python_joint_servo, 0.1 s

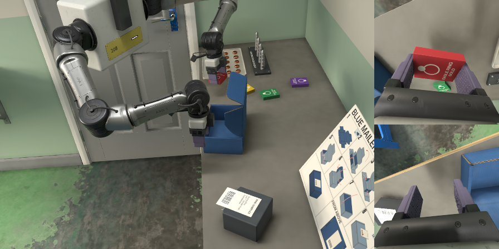R joints 65 31 -63 84 67 -100 20, 595 -193 958, 0 0 -100, -43 90 0, 59. L joints 90 57 -117 132 65 -70 88, 377 244 914, 11 1 -99, -12 99 0, 74. Torso joints 360. Base. Camera 1242 -997 1776, -53 61 -59, 80 59 -11
right.servo_j([1.132, 0.545, -1.106, 1.462, 1.174, -1.744, 0.355])
right.gripper.move(0.059)
left.servo_j([1.569, 0.991, -2.034, 2.303, 1.132, -1.224, 1.529])
left.gripper.move(0.074)
torso.move(0.360)
base.move(0.000, 0.000, 0.000)

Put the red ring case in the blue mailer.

right.servo_j([1.134, 0.546, -1.106, 1.462, 1.175, -1.746, 0.355])
left.servo_j([1.589, 0.859, -1.973, 2.248, 1.216, -1.272, 1.676])
left.gripper.move(0.064)
torso.move(0.359)
